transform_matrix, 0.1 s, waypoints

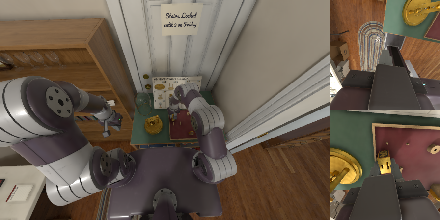R 489 -99 60, 0 0 -100, 22 -97 0, 32. L 280 240 325, 1 0 -100, 0 -100 0, 0. Base. Camera 20 -23 902, 54 -1 -84, -3 -100 -1
right matrix: 0.975 0.224 0.003 0.489 0.224 -0.975 -0.003 -0.099 0.002 0.003 -1.000 0.060; gripper: 0.032
left matrix: 1.000 0.000 0.005 0.280 0.000 -1.000 -0.002 0.240 0.005 0.002 -1.000 0.325; gripper: 0.000
base: 0.000 0.000 0.000

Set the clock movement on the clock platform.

right matrix: 0.976 0.216 0.002 0.489 0.216 -0.976 -0.002 -0.099 0.001 0.003 -1.000 0.059; gripper: 0.020
left matrix: 1.000 0.015 0.006 0.280 0.015 -1.000 -0.006 0.241 0.005 0.006 -1.000 0.325
